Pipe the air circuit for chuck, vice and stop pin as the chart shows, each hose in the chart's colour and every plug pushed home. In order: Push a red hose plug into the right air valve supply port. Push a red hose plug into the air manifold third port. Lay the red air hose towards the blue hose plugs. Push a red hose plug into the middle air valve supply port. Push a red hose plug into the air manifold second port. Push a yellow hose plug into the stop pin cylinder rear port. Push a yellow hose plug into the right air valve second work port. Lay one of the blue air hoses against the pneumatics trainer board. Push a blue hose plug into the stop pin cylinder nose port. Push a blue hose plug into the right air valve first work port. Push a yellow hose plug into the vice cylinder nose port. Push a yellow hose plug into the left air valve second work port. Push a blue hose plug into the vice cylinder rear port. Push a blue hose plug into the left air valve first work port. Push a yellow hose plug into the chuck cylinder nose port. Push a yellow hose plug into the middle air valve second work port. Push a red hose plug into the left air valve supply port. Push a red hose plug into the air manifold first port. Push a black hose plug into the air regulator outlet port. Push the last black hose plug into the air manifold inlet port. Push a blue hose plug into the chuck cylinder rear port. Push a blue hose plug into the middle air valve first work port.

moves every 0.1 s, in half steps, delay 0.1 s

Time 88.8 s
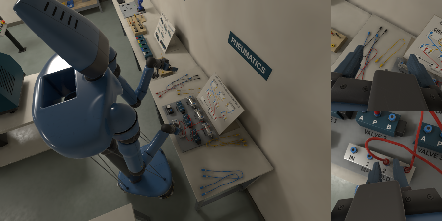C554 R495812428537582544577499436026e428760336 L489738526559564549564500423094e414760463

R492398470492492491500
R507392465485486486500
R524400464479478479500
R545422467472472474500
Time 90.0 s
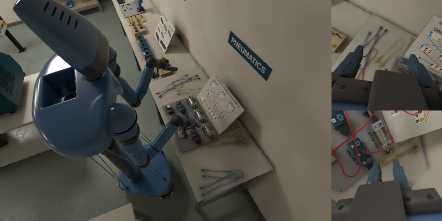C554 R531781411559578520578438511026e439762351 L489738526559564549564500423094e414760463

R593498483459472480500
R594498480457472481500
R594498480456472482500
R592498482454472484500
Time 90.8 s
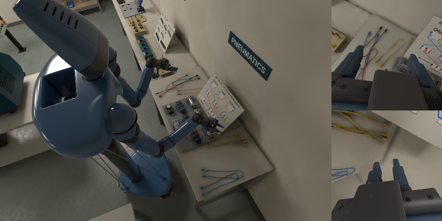C554 R573781403574568498543455578026e462758365 L489738526559564549564500423094e414760463

R595498482451476492500
R597498480452476494500
R601498479455478494500
R600498478461484494500
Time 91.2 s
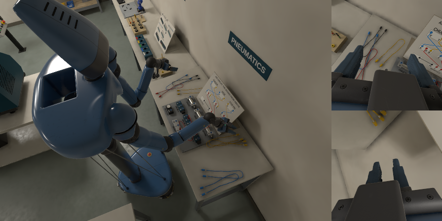C554 R595780399578561488526485595026e478750370 L489738526559564549564500423094e414760463

R592498479469488498500
R569500483483492499500
R542500490493496498500
R519498494
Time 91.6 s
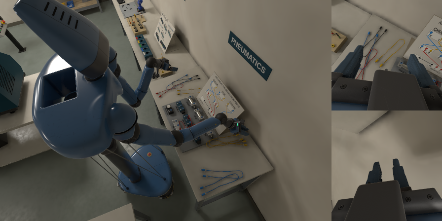C554 R611781395580557484520500598026e490742373 L490739526559564549564500423094e414760463

R504498499
hold
hold
hold
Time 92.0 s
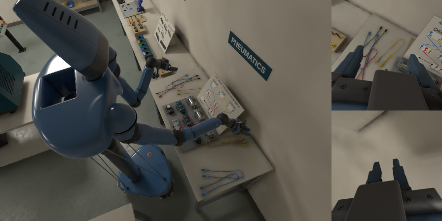C554 R612780395580557484520500598026e491741373 L489738526559564549564500423094e414760463

hold
hold
R500500500
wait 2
R500500500
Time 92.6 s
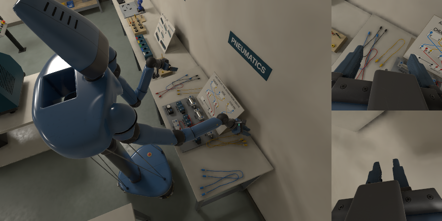C554 R612780395580557484520500598026e491741373 L489738526559564549564500423094e414760463

R500506500e501506502 L500506500e500506500
R500518500e500518500 L500518500e500518500
R498530501e500530500 L500530500e500530500
R500540500e500536500 L500540500e499538498
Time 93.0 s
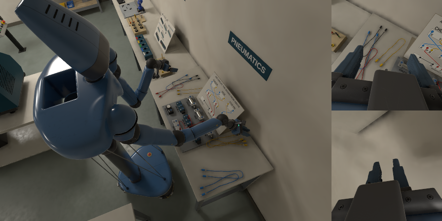C554 R612784395580557484520500598026e491745373 L489742526559564549564500423094e414764462

R500548500e501538502 L500548500e493542495
R500546500e501538502 L500546500e493542495
R500540500e500538500 L499540498e497540497
R500538500e500538500 L499538498e500540500
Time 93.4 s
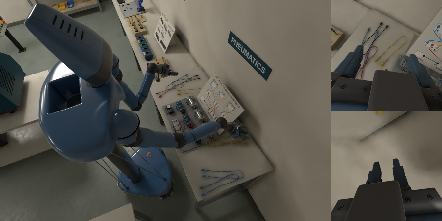C554 R612795395580557484520500598026e491754373 L489753526559564549564500423094e413773461

R500538500e500540500 L500540500e500540500
R500540500e500540500 L500540500e500540500
R500536500e500540500 L500536500e501540502
R500536500e500540500 L500536500e501540502
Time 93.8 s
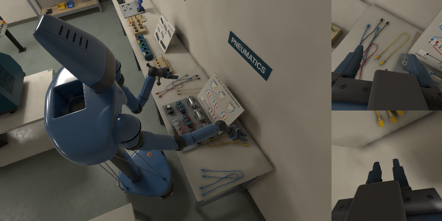C554 R612804395580557484520500598026e491762373 L490762526559564549564500423094e413782462

R497540500e500540500 L500540500e500540500
R497540500e500540500 L497540500e500540500
R500538500e500540500 L497538500e501540502
R500538500e500540500 L500538500e501540502
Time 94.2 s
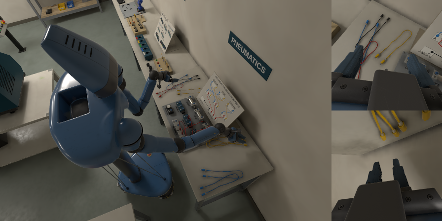C554 R612813395580557484520500598026e491772373 L489771526559564549564500423094e413791461

R500538500e500540500 L500538500e500540500
R500534500e500540500 L500534500e503538503
R500524500e500540500 L500524500e509538508
R500512500e500524500 L500512500e508522506
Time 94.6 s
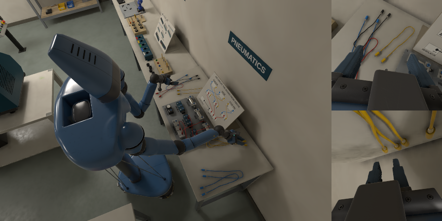C554 R612820395580557484519500598026e491781373 L489778526559564549564500423094e414800462

hold
hold
hold
hold
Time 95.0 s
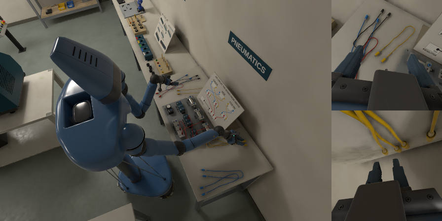C554 R612820395580557484520500598026e491781373 L489778526559564549564500423094e414801463

R502502499500500500493
R515508495
R528514492500498500500
R532516491500496500500
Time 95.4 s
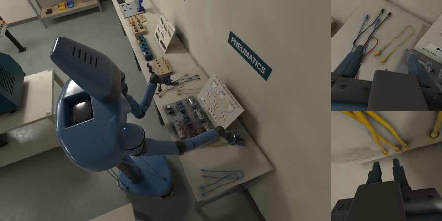C554 R615822395581557484519500598019e494779374 L489779526559564549564500423094e414801463

R532516491
R519518494
R504518499
R498516501
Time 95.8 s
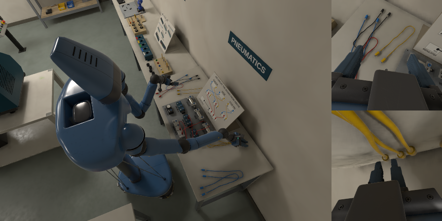C554 R619827393581557485518500598019e499774374 L490779526559564549564500423094e414801463

R498510501
R500504500
R500502500
R500502500
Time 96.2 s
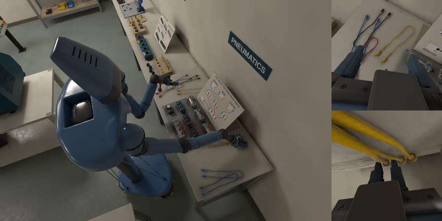C554 R619828393581557485518500598019e500773374 L489779526559564549564500423094e414801463

R500504500
hold
hold
hold
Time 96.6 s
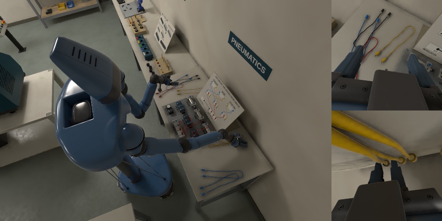C554 R619828394581557485518500598019e500773374 L489778526559564549564500423094e414801463

R499504498501500502481
hold
hold
hold
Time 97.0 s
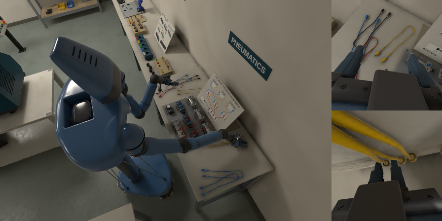C554 R619828393581557485518500598012e500773374 L489778526559564549564500423094e414801463

hold
hold
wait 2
R494492505500498500500
R487478506
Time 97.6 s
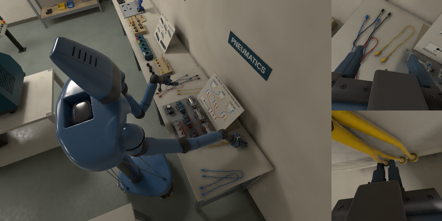C554 R619828393581557485518500598011e499775374 L489778526559564549564500423094e414801463

R478458505497500497500
R469444503495502497500
R460432503492502497500
R456420501489504493500
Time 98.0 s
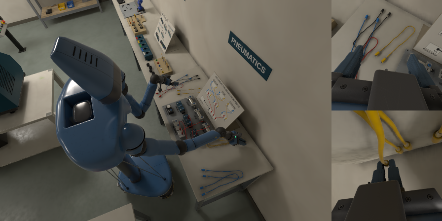C554 R613818394581556484518502598011e490782373 L489779526559564549564500423094e414801463

R452410494482508489500
R449400483476512484500
R450396469469518479500
R451392458465526475500
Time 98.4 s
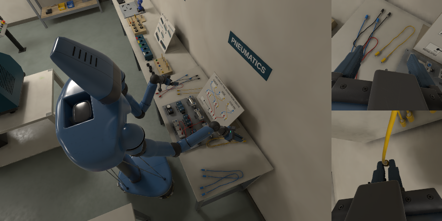C554 R602798392585544471525515596011e482788373 L489779526559564549564500423094e414801463

R451392452468534472500
R450392451472540471500
R451392449478544471500
R451390449485548473500
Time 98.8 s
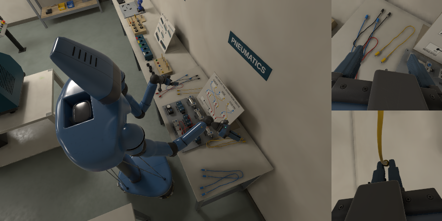C554 R591774381580518443552527581011e480788376 L489779526559564549564500423094e414801463

R451390449493550474500
R453394451502550475500
R458392457507546478500
R464390465510540481500
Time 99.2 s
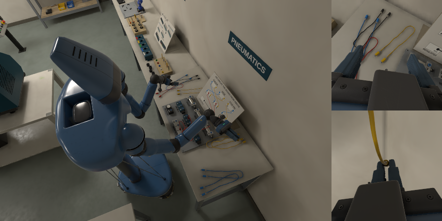C554 R581751370556504417581516556011e488781381 L489779526559564549564500423094e414801463

R474394472511530485500
R483402480508520491500
R488416486506512495500
R491428492505508496500
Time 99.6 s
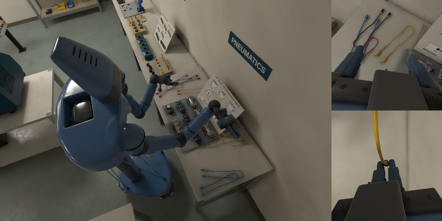C554 R576729365539506408592504539011e498770386 L489779526559564549564500423094e414801463

R493438495503506497500
R496446495502504499500
R497452497502502499500
R499454498500502497500
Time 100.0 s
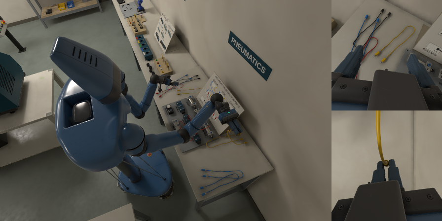C554 R574716364536508407593502536011e502763388 L489779526559564549564500423094e414801463

R499460498
R499462498500502500500
R499462498
R499464498502500499500
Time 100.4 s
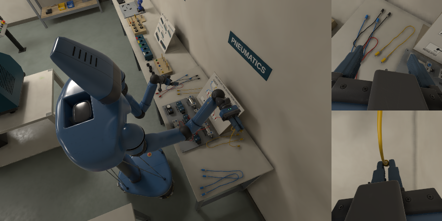C554 R574707364534508406594501534011e506757390 L489779526559564549564500423094e414801463

R499466498
R497468500
R497468500
R500470500
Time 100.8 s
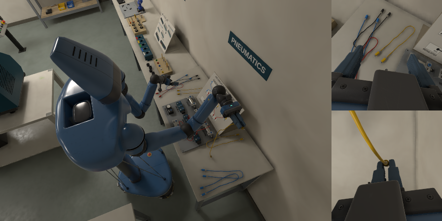C554 R574699363534509406594500535011e508753391 L489779526559564549564500423094e414801463

R500470500500502500500
R500470500
R499476498
R499486498
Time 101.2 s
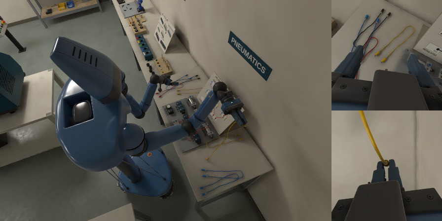C554 R574693363533509406594500534011e510748392 L489779526559564549564500423094e414801463

R497498503
R497508508
R496518511
R495524512
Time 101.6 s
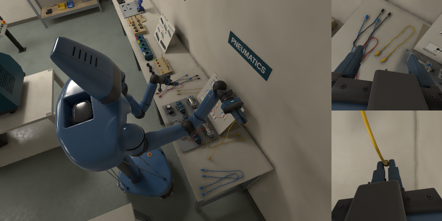C554 R574693364534509406594500534011e509749393 L489779526559564549564500423094e414801463

R495526512
R495522510
R497512505
hold
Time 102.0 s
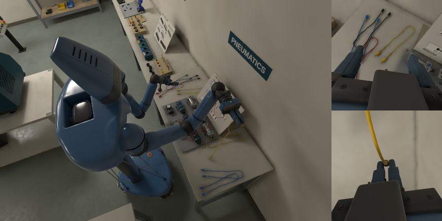C554 R573698367534508406594500534011e507752393 L489779526559564549564500423094e414801463

hold
hold
hold
hold
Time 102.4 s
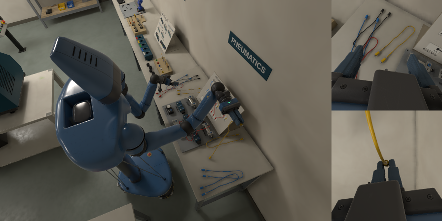C554 R573699367534509406594500534011e507752393 L489779526559564549564500423094e414801463

R499498498
hold
hold
hold
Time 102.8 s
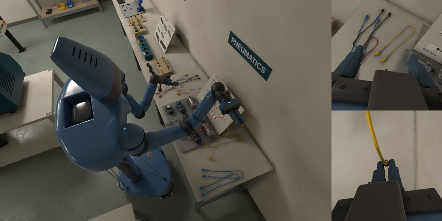C554 R573698367534509406594500534011e507752393 L489779526559564549564500423094e414801463

R500474500
R498452501
R497450500
R500458500
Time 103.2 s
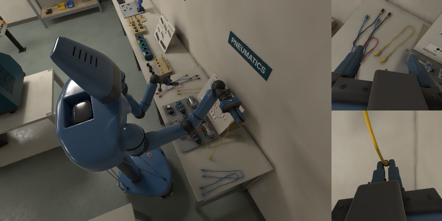C554 R572692367533509406594500534011e509747395 L489779526559564549564500423094e414801463

R500474500
R499488498
hold
hold
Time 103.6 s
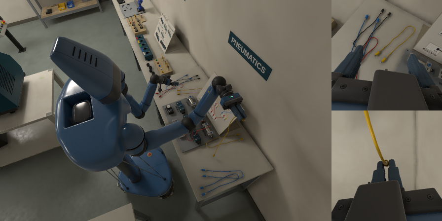C554 R572687367534509406594500534011e510744395 L489779526559564549564500423094e414801463

hold
hold
hold
R500500500
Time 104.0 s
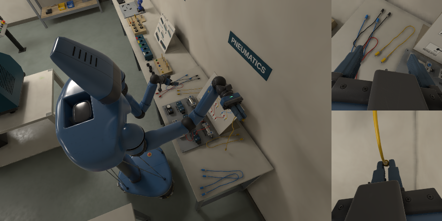C554 R572687367534509406594500534011e510744395 L489779526559564549564500423094e414801463

hold
hold
hold
hold
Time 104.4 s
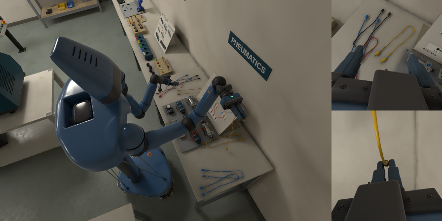C554 R573687367534509406594500534011e510744395 L489779526559564549564500423094e414801463

R500506500
R500514500
R499528498
R499538498
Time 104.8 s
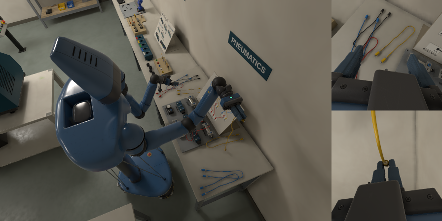C554 R573690367534508406594500534011e509747395 L489779526559564549564500423094e414801463

R500542500
R500538500
R498522501
hold
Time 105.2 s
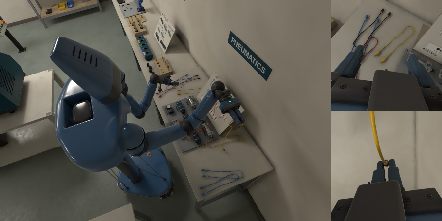C554 R573698367534508406594500534011e507752393 L489779526559564549564500423094e414801463

hold
hold
hold
hold
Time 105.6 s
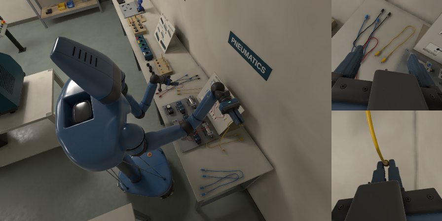C554 R572698367534509406594500534011e507752393 L489779526559564549564500423094e414801463

hold
R497524508502498499500
R491554521505496496500
R486580533506492492500
